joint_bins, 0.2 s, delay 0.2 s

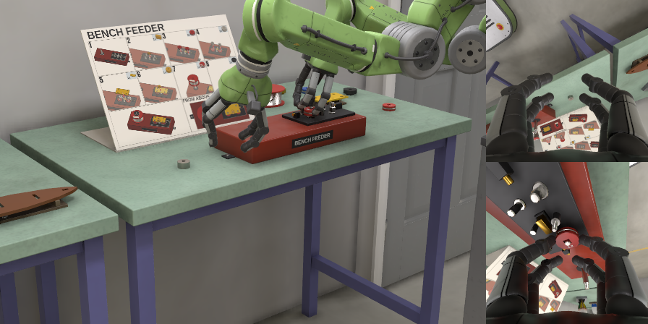R joints -29 -4 35 81 153 117 18, 472 79 89, 15 32 -94, -90 43 0, 32, tips 18 -23 147, 18 25 147, -18 16 144, -18 -15 145. L joints 78 -50 78 83 157 129 -56, 240 481 144, 40 3 -91, 42 88 22, 44, tips 18 30 147, 18 -30 147, -18 -30 147, -18 30 146. Torso joints 800. Base. Camera -848 1285 569, 75 -58 -33, -61 -79 0

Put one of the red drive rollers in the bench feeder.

128 128 127 127 129 127 128 36 128 126 129 128 131 128 128 128 128 128 128 128 128 128 128 128 128 128 128 89 128 128 128 128 128 128 128 128 128 128 128 128 128 128 128 128
